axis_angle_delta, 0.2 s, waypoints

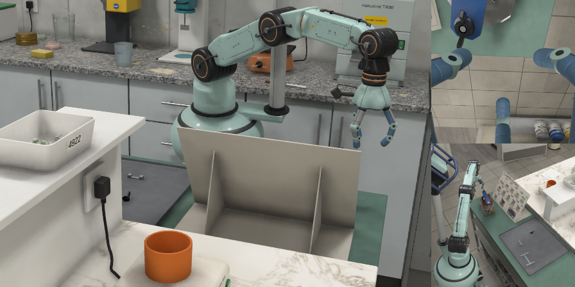R 378 547 193, 0 0 -100, -89 46 0, 72, tips 0 -44 146, 38 22 146, -38 22 146. Base. Camera 1974 621 741, -90 -27 -35, -30 95 3

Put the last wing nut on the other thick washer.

position: 1.4 -1.3 0.0; rotation: -0.55 0.67 0.50 0.1; gripper: 6.3; thumb: 0.0 0.3 0.0; index: -0.4 -0.2 0.0; middle: 0.4 -0.2 0.0
base: 0.0 0.0 0.0
